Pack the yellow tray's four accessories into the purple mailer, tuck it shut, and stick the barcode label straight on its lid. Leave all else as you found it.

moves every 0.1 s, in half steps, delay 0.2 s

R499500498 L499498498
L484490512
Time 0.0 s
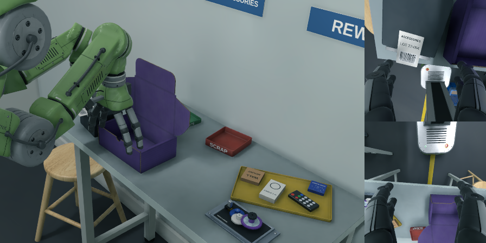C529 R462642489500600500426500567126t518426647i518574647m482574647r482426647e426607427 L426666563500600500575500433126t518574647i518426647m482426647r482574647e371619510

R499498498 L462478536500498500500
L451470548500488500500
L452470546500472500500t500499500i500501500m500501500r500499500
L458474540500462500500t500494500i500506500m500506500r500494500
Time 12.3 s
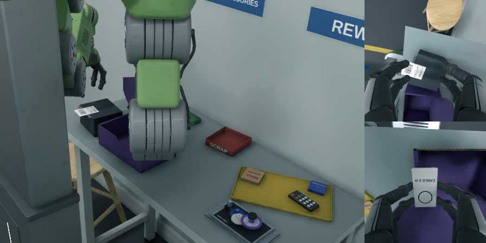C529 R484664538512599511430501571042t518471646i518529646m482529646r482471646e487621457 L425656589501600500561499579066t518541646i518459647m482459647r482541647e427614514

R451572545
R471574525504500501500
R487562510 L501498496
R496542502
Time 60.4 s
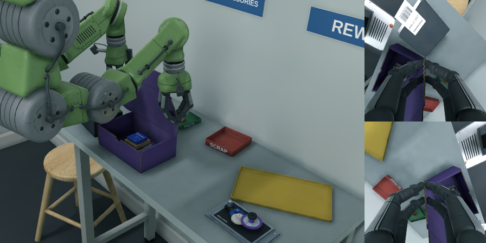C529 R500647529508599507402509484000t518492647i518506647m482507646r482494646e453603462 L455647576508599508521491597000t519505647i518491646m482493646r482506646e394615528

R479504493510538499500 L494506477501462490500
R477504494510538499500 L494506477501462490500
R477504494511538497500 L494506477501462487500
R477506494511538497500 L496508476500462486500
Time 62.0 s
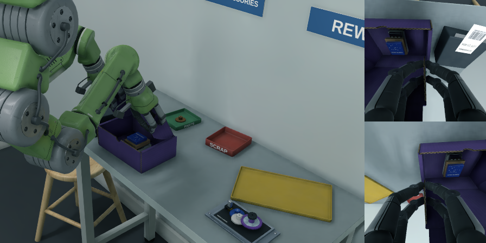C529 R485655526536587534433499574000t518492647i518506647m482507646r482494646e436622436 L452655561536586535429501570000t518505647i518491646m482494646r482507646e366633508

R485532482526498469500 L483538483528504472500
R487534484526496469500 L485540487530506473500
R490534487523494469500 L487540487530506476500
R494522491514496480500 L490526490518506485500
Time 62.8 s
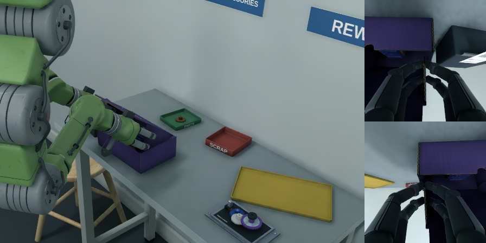C529 R481664522557562554431500572000t518492646i518506647m482507646r482494647e432626413 L448664558558561555431500572000t518505647i518491646m482494646r482507646e339629500

hold
hold
hold
L500500500
hold
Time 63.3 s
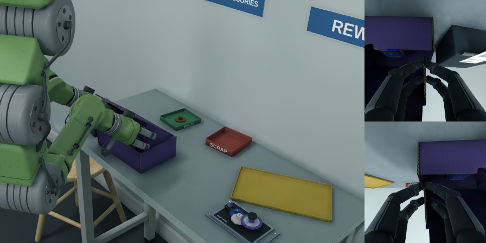C529 R481664522557562554431500572000t518492646i518506646m482507646r482494647e432626413 L448663558557561554431500572000t518505647i518491646m482494646r482507646e339629500

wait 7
Lt500492496i500512495m500510496r500490496
Lt500499500i500501500m500501500r500499500
Lt500501500i500499500m500499500r500501500
Lt500501500i500498500m500499500r500501500
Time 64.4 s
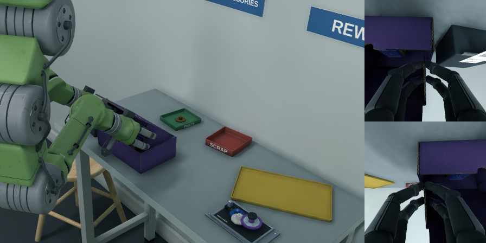C529 R481664522557562554431500572000t518492646i518506646m482507646r482494647e432626413 L448663558557561554431500572000t518505647i518491647m482493647r482508646e339630500

Lt500502499m500498499r500501499
Lt500502499i500497499m500498499r500502499
Lt500508499i500494500m500494500r500507500
Lt500508499i500496500m500495500
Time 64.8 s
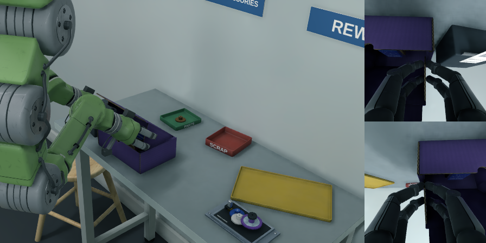C529 R481664522557562554431500573000t518493646i518506646m482507646r482493647e432626413 L448663558557561554431500572004t518509647i518489646m482491646r482510646e339629500

Lt500506499i500499500
Lt500501500r500501500
L492492494t500503500i500496500m500495500r500503500
L476480479r500503500
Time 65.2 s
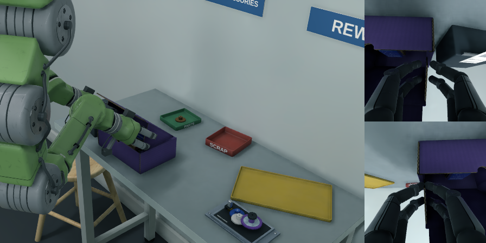C529 R481664522557562554431500573000t518493646i518506646m482507646r482493647e432626413 L448663558557561554431500572015t518517646i518485646m482486646r482516646e339629500

L462470467501502501500
Ri500481490m500484492 L461466463504504504500
L468468467508508509500
R499500501 L478476472514514514500
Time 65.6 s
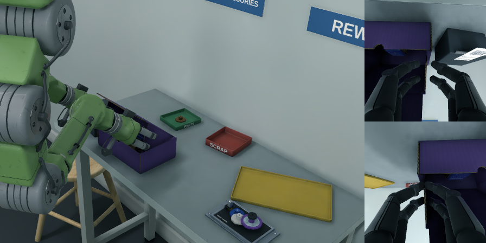C529 R481664522557562554431500572000t518493646i518506646m482507646r482493647e432626413 L442658552557561554432498573022t518519646i518481647m482482646r482519646e331626502

L485484473518520518500
L487486473520522520500
L487486473523524520500
L487486473523524520500
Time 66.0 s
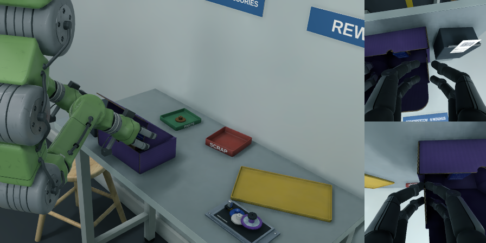C529 R481664522557562554431500573000t518493646i518506646m482507646r482493647e432626413 L438654546557562554443482580022t518519646i518481647m482481646r482519646e326623508

L489486474523524520500
L492486477523522520500
Re500502500 L494486480524522521500e505490540
L499484482524522521500
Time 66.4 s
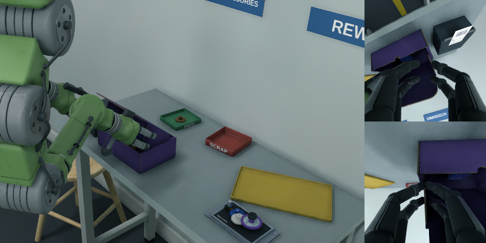C529 R481664522557562554431500573000t518493646i518506646m482507646r482493647e432626413 L435651541558561555461461584022t518519646i518481647m482481646r482519646e324621517

L500484483524522519500
L503484486524522519500
L504482487524520519500
L509480489525520517500
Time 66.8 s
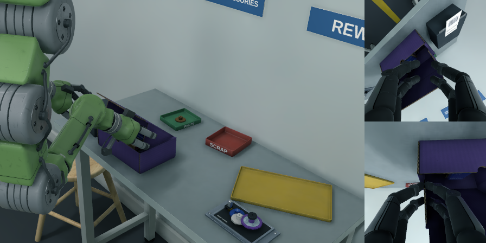C529 R481664523557562554431500572000t518493646i518506646m482507646r482493647e432626413 L435648537558559556481443580022t518519646i518481647m482481646r482519646e326620524

L510482490527522519500
L510482493527522519500
L511482494525520517500
L513480493525520517500
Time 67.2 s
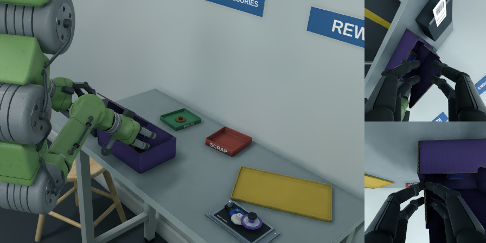C529 R481664523557562554431500573000t518493646i518506646m482507646r482493647e432626413 L438644535559556558504426567022t518519646i518481647m482481646r482519646e329621527

L513480493527522516500
Rr500519490 L514480494527522516500
L516482496528520517500
L518484496528518514500
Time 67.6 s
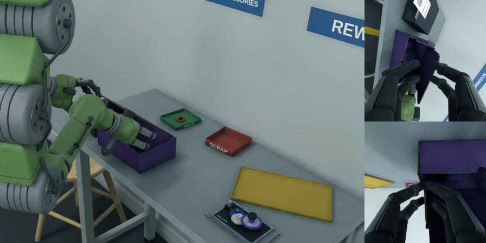C529 R481664523557562554431500572000t518493646i518506646m482507646r482493647e432626413 L440640534561553559520417553022t518519646i518481647m482481646r482519646e332621527

L521492502525516511500
L523502509521512507500
L524510516516508502500
L524518519509504497500
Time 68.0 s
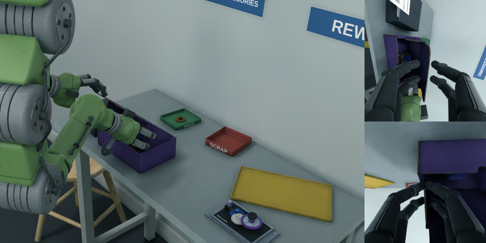C529 R481664523557562554431500572000t518493646i518506646m482507646r482494647e432626413 L445638535564546561533411533022t518519646i518481647m482481646r482519646e335623526

L517520517
L508512509501500499500
hold
hold
